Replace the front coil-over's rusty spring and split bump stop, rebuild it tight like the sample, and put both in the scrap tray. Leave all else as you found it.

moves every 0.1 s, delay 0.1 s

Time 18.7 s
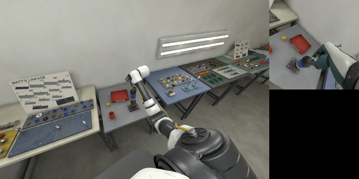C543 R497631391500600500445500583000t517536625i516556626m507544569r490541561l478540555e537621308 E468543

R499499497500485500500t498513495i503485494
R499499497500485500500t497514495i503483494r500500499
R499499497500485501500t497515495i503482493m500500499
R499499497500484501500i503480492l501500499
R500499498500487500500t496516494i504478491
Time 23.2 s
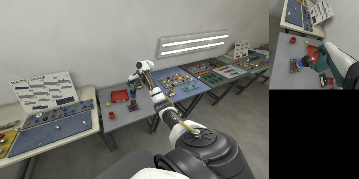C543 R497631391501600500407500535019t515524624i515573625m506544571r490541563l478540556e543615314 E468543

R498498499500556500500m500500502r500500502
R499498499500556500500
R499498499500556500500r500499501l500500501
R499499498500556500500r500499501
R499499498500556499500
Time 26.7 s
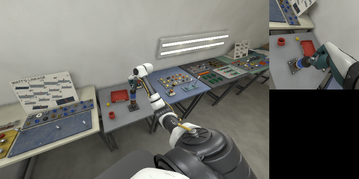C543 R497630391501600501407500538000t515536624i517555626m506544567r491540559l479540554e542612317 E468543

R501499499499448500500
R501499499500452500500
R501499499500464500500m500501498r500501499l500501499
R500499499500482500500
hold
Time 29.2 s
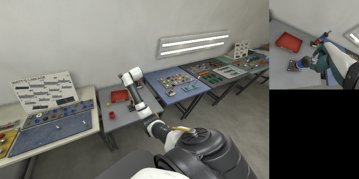C543 R498631391499600500514500599018t515524624i515570625m506544574r490540566l478540559e517623302 E468543

R499498499499556499500
R498498498499556499500
R498498498499555499500
R499498498499541499500
R500497499500520499500
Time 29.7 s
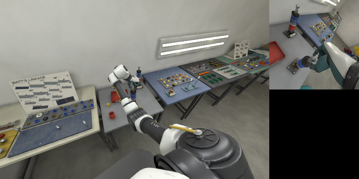C543 R498631391499600500588501547018t515524624i515570625m506544574r490540566l479539560e503609310 E468543

hold
hold
R500498498500500500500
hold
Rt500504501i500495500
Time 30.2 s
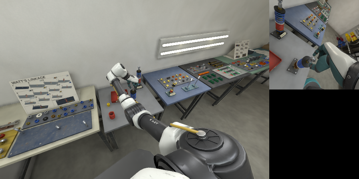C543 R498631391500600500593500538018t515524624i515570625m506544574r490540566l479539560e502608310 E468543

R499498499500498500500
R499498498500497500500t500504500i500495500
R500498498500496500500t500506500i500494500
R500498498500496500500i500495500
R500499499500496500500t500504500i500494500
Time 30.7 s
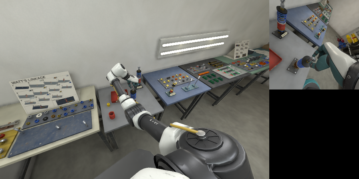C543 R498630391500600500591500542009t515530625i515563626m506544574r490540566l479539560e502609310 E468543

R500499499500490500500t500505500i501494500
R500499499500473500500t500505500i501494500
R500498498500456500500t500505500i500499500
R500498497500446500500
R500498498500444500500t500505498i501492497l500500499
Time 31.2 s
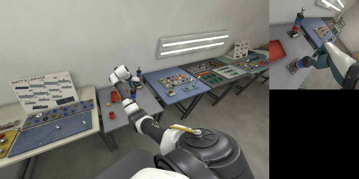C543 R498631391500600499557501582001t516535625i515559626m506544574r490540566l479539560e510618304 E468543

R500499499501445500500t500508497i502487496m500500497r500500498l500500498
R500499499501445501500t500511496i503484495r500500497l501500497
R499499498500445501500i502487496m500500497
R499499498500444500500t500512496m500500497r500500497l501500497
R499499498500444500500t500511496i501490496m500500497r500500497
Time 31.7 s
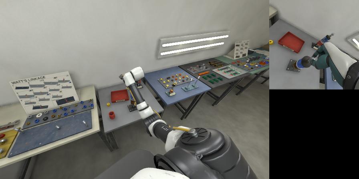C543 R497630391500600501465500594000t515536624i516555626m506544571r490540563l479539557e531623305 E468543

R500499498499445500500m500500497l500500498
R500499498499445500500m500500497r500500497l500500498
R500499498499445501500
R500499499499445501500m500500497r500501497l500501498
R501499499499446500500
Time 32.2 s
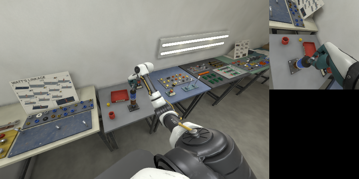C543 R497630391500600501403500526000t515536624i516555625m506544567r491540559l479539553e542612317 E468543

R501498499499449500500m500500497r499501498
R500499499499453500500
R500498499499468500500t500510497i502490497m500501498r499501499l500501499
R501498499499485500500t499509497i501492497r500502499
hold
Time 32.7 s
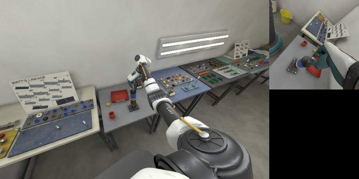C543 R497630391499600500407499462000t516536624i516555625m506545563r490542557l478541552e531597327 E468543

hold
hold
R500498499500502499500t500505499i501494499m500500501
R500498499500503499500t500501500i500499500m500500501
R500499499500504499500t500498500i500502500m500500499
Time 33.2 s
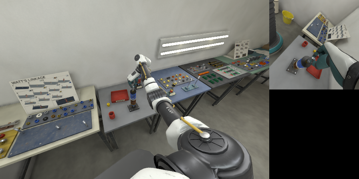C543 R497630391499600500407500463000t516536624i516556626m507545564r490543556l478541552e531597327 E468543

R500499499500507499500t500496500i500504500m500500499
R500499499500522499500t500492500i499509500m500499501r500499501l500500501
R501499498500538500500t499488500i499514499m500498504r500499504l500500503
R501499497500549500500t499492500m500497506l500499503
R500498497500553500500i499506500m500499507r500499503l501497504
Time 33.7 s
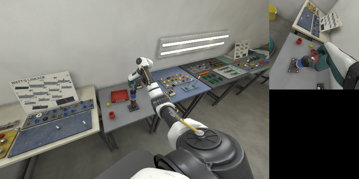C543 R498631391501600500400501508016t515525624i515569625m507543567r490541560l478541554e541608319 E468543

R499497498500554500500i500501500m500500506r500499505l501498503
R498498498500555501500m500501505r500499505l501499503
R498498499501556500500m500500502
R498499499500556500500i500499500m500501502l500500502
R499498499500556500500r500500501
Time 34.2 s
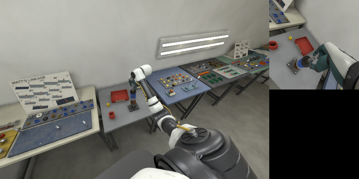C543 R497630391500600500449500586017t515524624i515570625m507543573r490540565l479539558e536622307 E468543

R499498498500556499500
R499498498500557499500l500500501
R499499498499556499500
R499499499499556499500
R499499499499556499500
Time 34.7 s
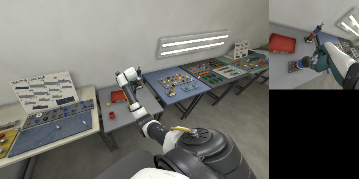C543 R498631391499600500542500591018t515524624i515569625m507544574r490540566l479539559e513621303 E468543

R499498498499555499500
R499498498499555499500
R499497498500541499500
R500497498500520499500
R500498498500505499500
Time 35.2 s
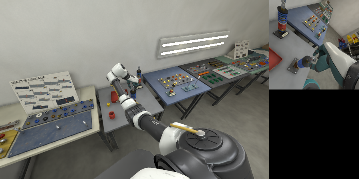C543 R498631391500600500592500538018t515524624i515569625m507544574r490540566l479539559e503608310 E468543

hold
hold
R499498499500498500500t500505500i500496500
R499498499500497501500
R500498499500496501500
